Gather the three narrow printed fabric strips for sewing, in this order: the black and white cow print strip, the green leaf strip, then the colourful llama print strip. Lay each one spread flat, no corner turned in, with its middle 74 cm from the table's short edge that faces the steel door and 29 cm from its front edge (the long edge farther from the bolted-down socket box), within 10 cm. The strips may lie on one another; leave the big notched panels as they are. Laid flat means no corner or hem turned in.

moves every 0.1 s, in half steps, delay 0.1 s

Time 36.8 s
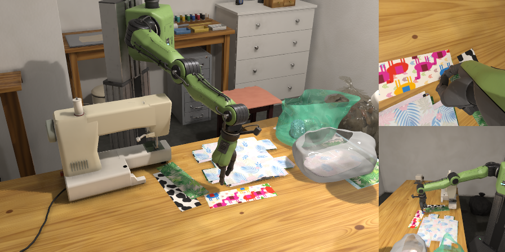C528 R533702545516584552435549442000t533578595i528609621m505540564r490538558e499629593

R458510532514526522500
R459510534514526522500
R458512536514524524500
R458514536513524525500
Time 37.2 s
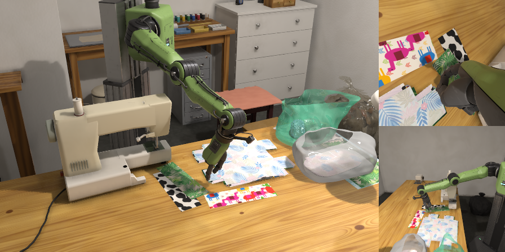C528 R526704551514581557421543458000t533578595i528609621m505540564r490538558e498631593

R456514535511524525500
R458510536513524525500
R458504536513522525500
R462498531511520525500
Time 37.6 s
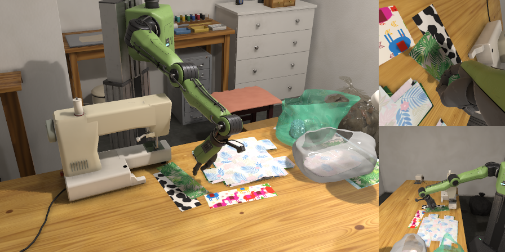C528 R517706559510578562408531475000t533578595i528609621m505540564r490538558e498632593

R476496520508514517500
R490498509
hold
hold
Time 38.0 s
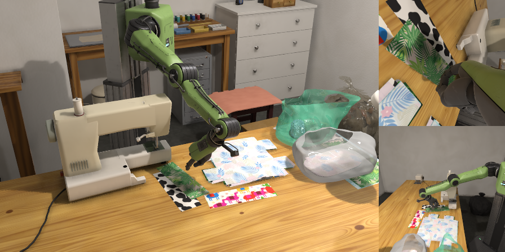C528 R514705561508576564405525482000t533578595i528609621m505540564r490538558e497632593

R500510504503492497500
R499518508506486496500
R498522510507482494500
R497520507508482492500
